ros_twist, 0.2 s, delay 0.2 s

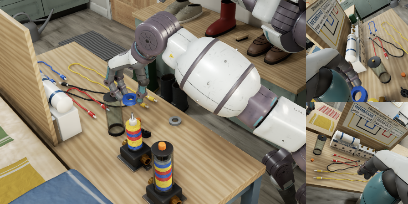R 450 -401 344, 0 0 -100, 99 -16 0, 119, tips 21 -14 152, 30 130 154, 6 130 155. L 814 -53 241, 1 1 -100, -50 86 0, 35, tips 21 -28 153, 30 -84 155, 6 -84 154. Camera 1127 786 859, -34 -74 -59, -89 45 -5

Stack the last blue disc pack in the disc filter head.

right_twist: {linear: {x: 0.000, y: -0.001, z: 0.000}, angular: {x: 0.00, y: 0.00, z: 0.00}}
right_gripper: {position: 0.119}
right_thumb: {thumb_x: 0.000, thumb_y: 0.000, thumb_z: 0.000}
right_index: {index_x: 0.000, index_y: 0.000, index_z: 0.000}
right_middle: {middle_x: 0.000, middle_y: 0.000, middle_z: 0.000}
left_twist: {linear: {x: -0.001, y: 0.006, z: -0.119}, angular: {x: 0.00, y: 0.00, z: 0.00}}
left_gripper: {position: 0.020}
left_thumb: {thumb_x: 0.000, thumb_y: 0.000, thumb_z: 0.000}
left_index: {index_x: 0.000, index_y: 0.000, index_z: 0.000}
left_middle: {middle_x: 0.000, middle_y: 0.000, middle_z: 0.000}
